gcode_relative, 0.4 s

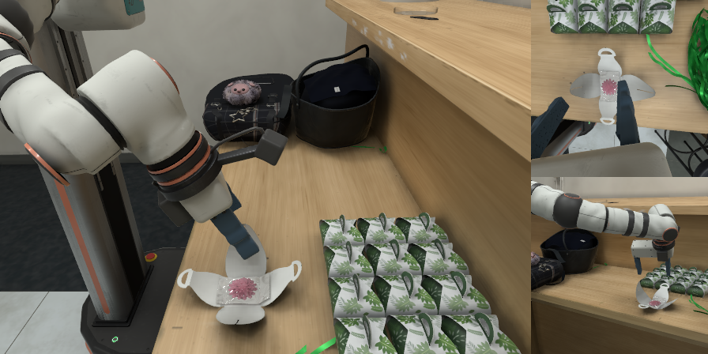R 392 -539 126, 41 13 -90, 30 -95 0, 86. Camera 434 -869 409, -4 86 -50, 100 3 -3

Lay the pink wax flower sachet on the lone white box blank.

G91 G1 X0.1 Y0.4 Z-0.1 A0.0 B0.0 C0.0 S96.0
